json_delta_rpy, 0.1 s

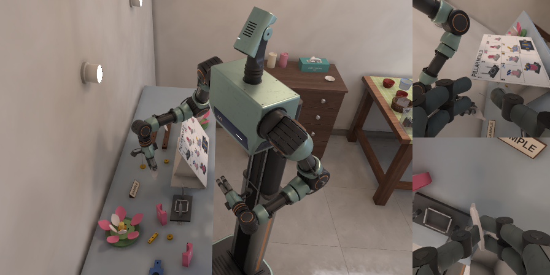R 319 -321 979, -14 17 -98, -12 -98 -15, 0, tips 0 -7 144, 12 5 146, -12 6 146. L 139 13 1097, -15 -99 -8, -46 14 -88, 20, tips 0 19 145, 12 -18 147, -12 -18 146. Base. Camera 769 829 2192, -42 -65 -64, -86 51 5

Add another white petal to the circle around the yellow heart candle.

{"right": {"position": {"x": 22.6, "y": 14.5, "z": -2.1}, "rotation": {"roll": 0.6, "pitch": -0.1, "yaw": -4.8}}}
